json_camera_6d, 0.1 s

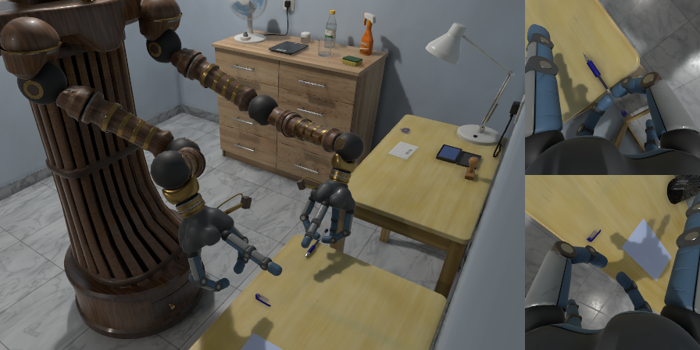R -67 234 926, 45 87 20, -55 45 -71, 29, tips 0 -25 163, 144 0 159, 0 23 163, -141 0 162. L 166 190 1187, -28 96 7, -86 -28 42, 4, tips 0 12 162, 130 0 171, 0 -12 162, -128 0 170. Camera 794, 0 -84 -54
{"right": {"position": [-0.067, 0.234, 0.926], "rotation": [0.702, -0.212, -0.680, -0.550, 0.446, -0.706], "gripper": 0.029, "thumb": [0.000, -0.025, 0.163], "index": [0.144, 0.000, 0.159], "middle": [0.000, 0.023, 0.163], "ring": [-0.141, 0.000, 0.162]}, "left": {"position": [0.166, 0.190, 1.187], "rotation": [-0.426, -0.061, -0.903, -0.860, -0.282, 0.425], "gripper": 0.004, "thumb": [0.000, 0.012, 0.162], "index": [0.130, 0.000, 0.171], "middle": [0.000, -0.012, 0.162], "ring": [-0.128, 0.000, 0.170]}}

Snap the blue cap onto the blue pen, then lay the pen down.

{"right": {"position": [-0.067, 0.234, 0.926], "rotation": [0.702, -0.212, -0.680, -0.550, 0.446, -0.706], "gripper": 0.027, "thumb": [0.000, -0.024, 0.162], "index": [0.145, 0.000, 0.158], "middle": [0.000, 0.022, 0.162], "ring": [-0.146, 0.000, 0.158]}, "left": {"position": [0.166, 0.189, 1.186], "rotation": [-0.426, -0.061, -0.903, -0.860, -0.282, 0.425], "gripper": 0.000, "thumb": [0.000, 0.007, 0.159], "index": [0.130, 0.000, 0.170], "middle": [0.000, -0.004, 0.156], "ring": [-0.120, 0.000, 0.175]}}
